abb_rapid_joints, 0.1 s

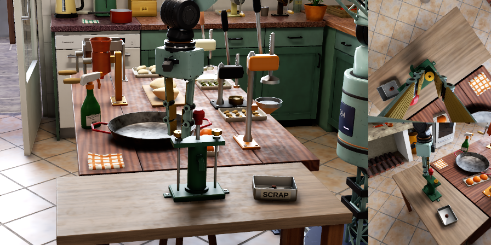R joints -27 52 73 0 55 -18, 879 434 980, 0 0 -100, 71 -71 0, 36. Torso joints 160. Camera 1190 2127 1562, -18 -93 -31, -98 18 1
MoveAbsJ [-27.0,52.3,72.5,0.3,55.2,-18.1], vmax, fine, tool0;
g_MoveTo 35.7;
Set_torso [160.1];

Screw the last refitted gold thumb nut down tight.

MoveAbsJ [-27.0,52.3,72.6,0.3,55.1,-9.1], vmax, fine, tool0;
g_MoveTo 12.1;
